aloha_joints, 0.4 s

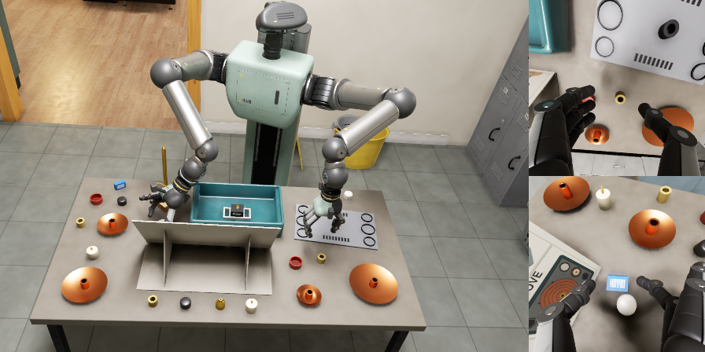R joints 113 7 -135 93 -69 -10 -54, 645 -188 58, 45 -42 -79, -68 -73 -1, 60, tips 0 -41 145, 23 101 131, 0 37 147, -23 100 131. L joints 131 49 -137 102 -71 22 68, 522 356 123, 0 0 -100, -37 93 0, 63, tips 0 41 145, 23 -40 147, 0 -39 147, -23 -40 147. Torso joints 594. Base. Camera 1630 401 1245, -74 -17 -65, -30 95 9
[2.286, 0.852, -2.394, 1.787, -1.233, 0.383, 1.192, 0.50, 0.000, 0.041, 0.145, 0.023, -0.040, 0.147, 0.000, -0.039, 0.147, -0.023, -0.040, 0.147, 1.977, 0.116, -2.362, 1.620, -1.207, -0.172, -0.941, 0.47, 0.000, -0.041, 0.145, 0.023, 0.101, 0.131, 0.000, 0.037, 0.147, -0.023, 0.100, 0.131, 0.594, 0.000, 0.000, 0.000]

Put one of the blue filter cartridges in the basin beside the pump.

[2.285, 0.852, -2.394, 1.787, -1.232, 0.381, 1.193, 0.50, 0.000, 0.042, 0.145, 0.023, -0.040, 0.147, 0.000, -0.040, 0.147, -0.023, -0.040, 0.147, 1.876, 0.129, -2.337, 1.575, -1.219, -0.253, -0.954, 0.43, 0.000, -0.038, 0.145, 0.023, 0.103, 0.129, 0.000, 0.036, 0.146, -0.023, 0.103, 0.129, 0.595, 0.000, 0.000, 0.000]
